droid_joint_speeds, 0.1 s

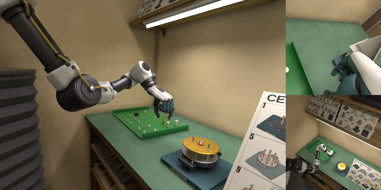R joints 17 23 82 -18 -98 86, 427 -501 104, 1 -4 -100, -9 -99 4, 21, tips 15 22 125, 15 72 126, 7 44 74, -10 40 66, -22 39 59. Torso joints 426. Base. Camera -239 -648 323, 92 34 -19, 36 -93 4

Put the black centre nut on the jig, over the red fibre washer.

[0.08, -0.25, -0.03, -0.12, 0.40, -0.60, 0.79, 0.000, 0.000, 0.000, 0.000, 0.000, 0.000, 0.000, 0.000, 0.000, 0.000, 0.000, 0.000, 0.000, 0.000, 0.000, 0.000, 0.000, 0.000, 0.00]
